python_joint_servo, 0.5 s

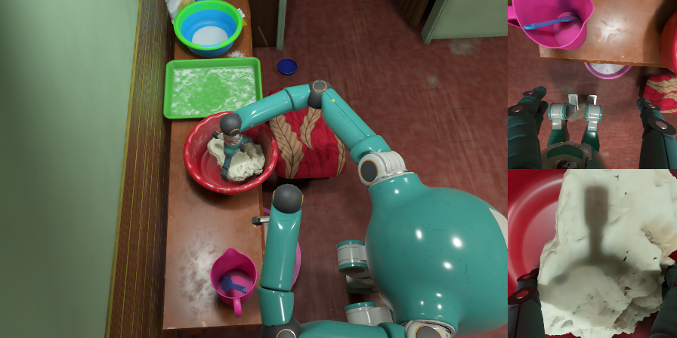R joints 72 89 -31 91 -93 87 -36, 558 -448 23, -2 0 -100, -54 -84 1, 126, tips 0 -79 143, 12 95 133, -12 94 133. L joints 141 29 -60 98 -78 107 12, 431 -86 241, 0 0 -100, 0 -100 0, 126, tips 0 75 145, 12 -74 147, -12 -74 147. Torso joints 125. Camera 530 312 1382, -2 -47 -88, -100 5 0
right.servo_j([1.257, 1.558, -0.542, 1.596, -1.631, 1.518, -0.624])
right.gripper.move(0.126)
right.move_thumb(0.000, -0.079, 0.143)
right.move_index(0.012, 0.095, 0.133)
right.move_middle(-0.012, 0.094, 0.133)
left.servo_j([2.462, 0.512, -1.053, 1.708, -1.366, 1.868, 0.217])
left.gripper.move(0.126)
left.move_thumb(0.000, 0.075, 0.145)
left.move_index(0.012, -0.074, 0.147)
left.move_middle(-0.012, -0.074, 0.147)
torso.move(0.125)

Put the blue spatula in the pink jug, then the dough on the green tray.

right.servo_j([1.233, 1.577, -0.531, 1.598, -1.608, 1.497, -0.635])
right.gripper.move(0.121)
right.move_thumb(0.000, -0.054, 0.150)
right.move_index(0.012, 0.075, 0.143)
right.move_middle(-0.012, 0.074, 0.143)
left.servo_j([2.462, 0.510, -1.053, 1.705, -1.366, 1.868, 0.216])
